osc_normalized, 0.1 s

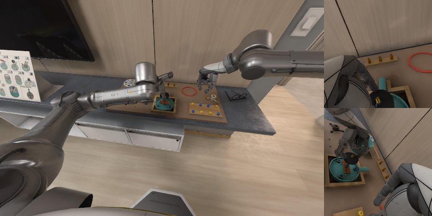R 597 -121 169, 0 0 -100, 69 73 0, 7, tips 16 34 134, 17 67 135, 6 47 80, -11 44 71. L 618 71 96, 9 -35 -93, -97 -26 0, 27, tips 15 -20 122, 17 -77 124, 7 -48 68, -11 -46 60. Base. Head 9 45. Camera 135 12 481, 69 11 -71, 15 -99 0

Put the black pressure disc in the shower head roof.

[0.000, 0.000, 0.000, 0.000, 0.000, 0.000, 0.87, 0.000, 0.000, 0.000, 0.000, 0.000, 0.000, 0.000, 0.000, 0.000, 0.000, 0.000, 0.000, 0.000, -0.001, -0.069, 0.000, 0.000, 0.000, 0.77, 0.000, 0.000, 0.000, 0.000, 0.000, 0.000, 0.000, 0.000, 0.000, 0.000, 0.000, 0.000, 0.000, 0.000, 0.000, 0.000, 0.000]
